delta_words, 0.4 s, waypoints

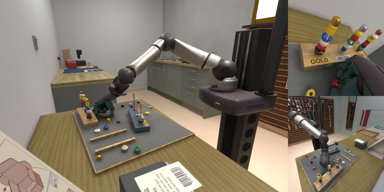R -203 324 692, -3 99 -10, -97 0 22, 13, tips 17 27 106, 17 67 108, 6 44 74, -10 40 66, -22 39 59. Base. Camera 334, -1 30 96, 100 2 0

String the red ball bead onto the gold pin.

R right 1 down 2 tipaway 0 close 8t501505500i501491500m500500499r500500500l500500500 B500500500
